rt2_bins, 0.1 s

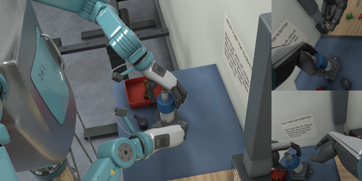R 409 -107 172, 22 79 -57, 96 -27 0, 16, tips 16 25 125, 15 68 125, 6 44 74. L 409 15 127, -1 0 -100, -89 45 1, 57, tips 15 -10 124, 21 -83 126, 4 -82 125. Camera 337 -719 955, -1 70 -72, 98 -12 -13

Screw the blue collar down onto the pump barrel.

0 128 128 128 128 128 128 212 128 128 128 128 128 128 128 128 128 128 128 128 128 128 128 131 128 128 128 128 128 128 128 128 128
